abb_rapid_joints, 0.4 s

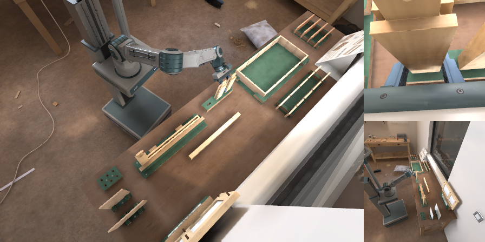R joints 7 62 63 104 66 -73 -64, 632 259 66, 70 -15 -70, -21 -98 0, 45. Torso joints 472. Base. Camera 740 -457 1041, -19 35 -92, 81 59 5
MoveAbsJ [7.5,62.2,63.1,104.2,65.9,-73.3,-63.9], vmax, fine, tool0;
g_MoveTo 44.6;
Set_torso [471.8];
Set_base [0.0,0.0,0.0];

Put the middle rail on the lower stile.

MoveAbsJ [8.4,58.7,65.2,104.0,69.8,-73.1,-66.6], vmax, fine, tool0;
g_MoveTo 34.3;
Set_base [-0.1,0.0,0.0];
